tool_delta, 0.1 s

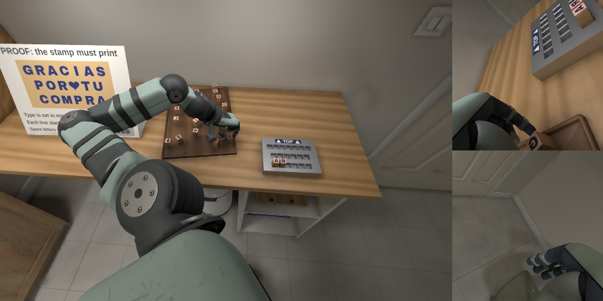R 474 378 -177, 0 100 0, 98 0 20, 81, tips 13 -10 103, 18 89 104, 3 90 105, -11 90 102. L 11 539 443, 1 100 0, -88 0 -47, 15, tips 13 -20 104, 13 -58 105, 5 -37 62, -8 -34 55. Base. Head 58 54. Camera 581, 0 81 58, 100 0 0

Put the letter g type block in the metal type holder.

R500500500 L500500502500500500499t500500500i500501500m500500500r500500499 B500500500 E499500
